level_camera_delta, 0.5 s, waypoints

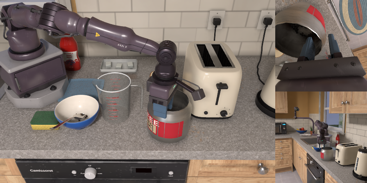R 68 470 562, 0 100 0, -44 0 -90, 36. Camera 603, -1 59 81, 100 1 0

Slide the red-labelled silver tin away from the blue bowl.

R500504499500500500464
